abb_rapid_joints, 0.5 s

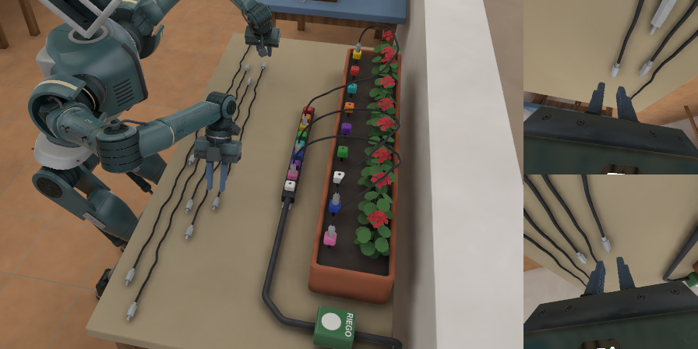R joints 111 38 -111 108 -88 102 -24, 431 -237 68, 1 -45 -89, 100 0 1, 22. L joints 126 63 -129 109 -98 97 -49, 423 422 69, -1 47 -88, -100 -2 0, 22. Torso joints 251. Base. Camera 735 -1097 1000, -15 70 -70, 98 21 0
T_ROB_R: MoveAbsJ [111.4,37.6,-111.3,108.3,-87.6,102.0,-23.8], vmax, fine, tool0;
T_ROB_R: g_MoveTo 22.3;
T_ROB_L: MoveAbsJ [125.6,62.7,-129.3,108.8,-98.2,97.2,-48.7], vmax, fine, tool0;
T_ROB_L: g_MoveTo 22.3;
Set_torso [251.4];
Set_base [0.0,0.0,0.0];

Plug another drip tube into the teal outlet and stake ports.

T_ROB_R: MoveAbsJ [110.5,37.3,-112.0,109.0,-88.4,102.0,-23.5], vmax, fine, tool0;
T_ROB_L: MoveAbsJ [125.1,63.9,-129.8,110.0,-99.3,96.6,-48.0], vmax, fine, tool0;
Set_base [-0.2,0.0,0.0];
